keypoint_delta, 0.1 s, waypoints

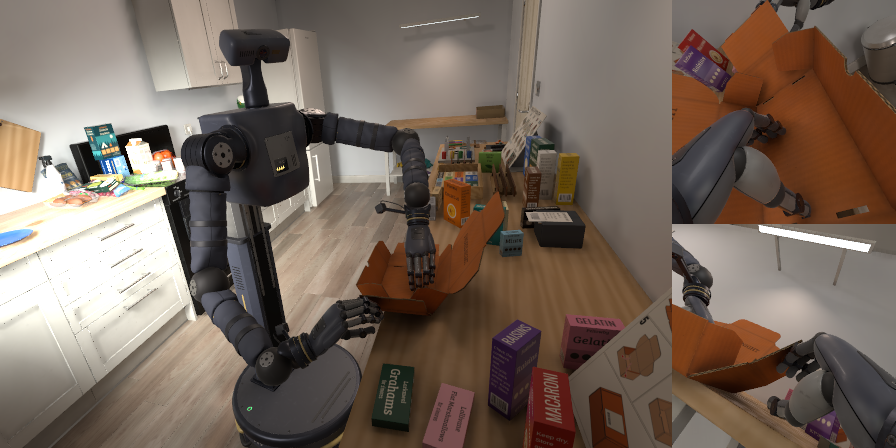R 25 491 649, 92 31 25, 30 -95 8, 33, tips 15 23 124, 21 70 126, 4 72 125, -13 73 122, -27 73 109. L 158 525 868, 0 100 -3, 18 2 98, 92, tips 14 9 124, 21 -96 126, 4 -100 125, -13 -100 122, -28 -99 105. Base. Camera 1401, -4 38 93, 99 10 0

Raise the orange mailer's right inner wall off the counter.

R523460507479528506493524513t500500500i500504500m500500500r500499500l500501500 L502514501496499488500501518t501490502i500500500m499501500r500499500l500500500 B500500500
